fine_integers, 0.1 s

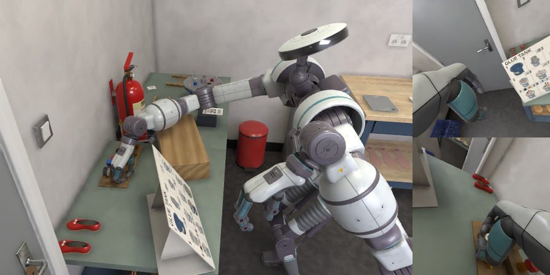R 869 6 6, 1 5 -100, 60 80 5, 4, tips 24 39 134, 27 72 136, 9 54 85. L 417 593 383, 0 0 -100, -97 -26 0, 40, tips 21 -27 153, 30 -88 155, 6 -88 154. Base. Camera 605 1150 1006, -7 -83 -56, -100 7 3
86892,593,574,-9954,-29731,-824,377,2424,3895,13355,2696,7230,13572,893,5393,8501,41678,59327,38304,-24876,19150,-7,4035,2110,-2746,15323,2971,-8827,15452,598,-8815,15434,0,0,0

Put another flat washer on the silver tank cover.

86892,592,1874,-9963,-29724,-814,0,2443,4184,13211,2727,6930,13453,892,5416,8426,41719,59298,38295,-24876,19151,-3,4063,2102,-2699,15323,2968,-8843,15455,601,-8818,15430,-5,-9,-1
